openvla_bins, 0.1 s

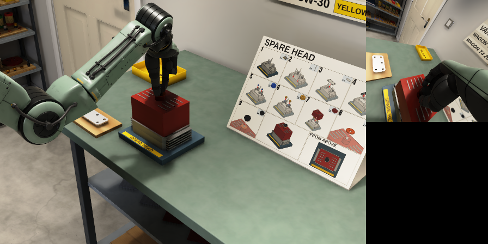R -68 -100 1296, 1 85 52, 13 -52 84, 26, tips 21 33 148, 30 78 150, 7 79 150, -14 51 68. Base. Camera 785, 0 -85 -53

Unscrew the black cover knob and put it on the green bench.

128 128 129 128 101 111 25 128 128 128 128 128 128 128 128 128 128 128 128 128 128 128
